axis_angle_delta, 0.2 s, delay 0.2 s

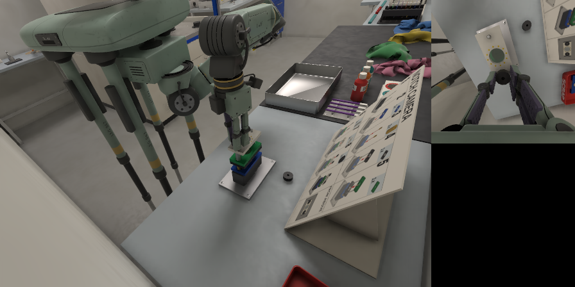R 510 -151 177, 0 0 -100, 88 -47 0, 26. Base. Camera 722 -529 532, -46 62 -64, 86 48 -16

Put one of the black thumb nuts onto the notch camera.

position: 0.0 0.0 -0.6; rotation: -0.26 -0.03 -0.96 0.1; gripper: 2.2
base: 0.0 0.0 0.0
